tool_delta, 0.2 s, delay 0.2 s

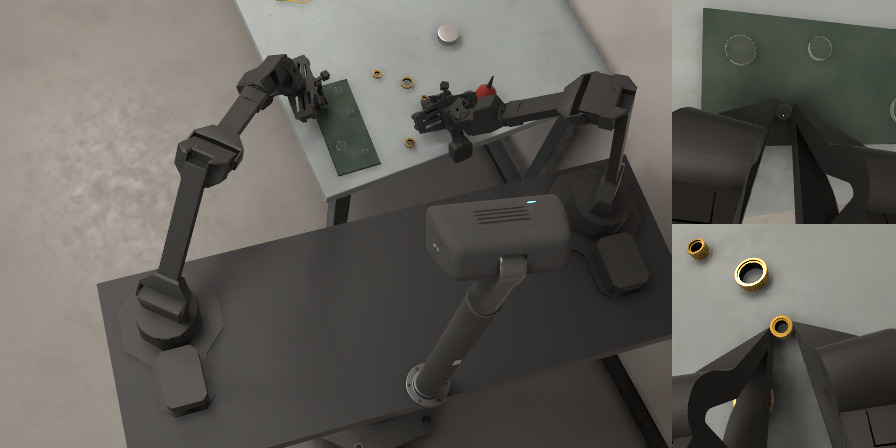R 283 1694 1010, -30 70 64, 90 -1 44, 16. L 43 1687 991, 49 87 5, 13 -1 -99, 11. Camera 1705, 4 92 38, 100 -4 0

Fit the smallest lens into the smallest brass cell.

R502500498503500492497 L505500498500501499498
